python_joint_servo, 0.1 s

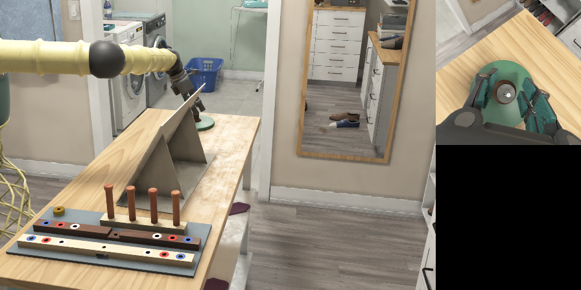R joints 88 1 77 77 66 64 67, 831 288 77, 44 15 -88, 32 -95 -1, 50. Torso joints 697. Camera 891 -1576 715, 2 92 -40, 100 -1 1
arm.servo_j([1.542, 0.016, 1.347, 1.347, 1.145, 1.110, 1.161])
arm.gripper.move(0.050)
torso.move(0.697)

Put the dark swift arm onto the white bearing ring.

arm.servo_j([1.565, 0.024, 1.359, 1.365, 1.162, 1.126, 1.160])
arm.gripper.move(0.045)
